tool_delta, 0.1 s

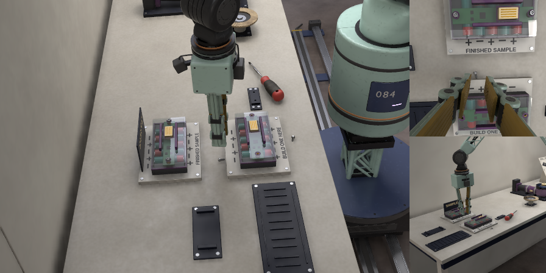R -17 842 926, 1 100 3, 13 -3 99, 27. Camera 933, -4 68 73, 100 6 0

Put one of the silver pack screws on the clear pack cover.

R507496505502501464497
